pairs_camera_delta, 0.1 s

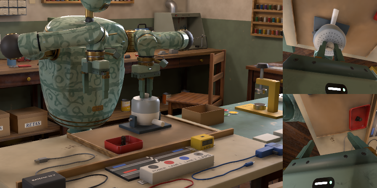R -166 -6 1703, -2 98 20, 65 16 -74, 110. L 17 3 1861, -1 98 20, -77 12 -63, 25. Base. Camera 533, 1 -98 -21

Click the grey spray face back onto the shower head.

R: position x=+0 y=+0 z=+0 | L: position x=-1 y=-1 z=-1 rotation rx=+0.1 ry=+0.0 rz=+0.1 grip=+17 | base forward=+0 left=+0 turn_left=+0.0
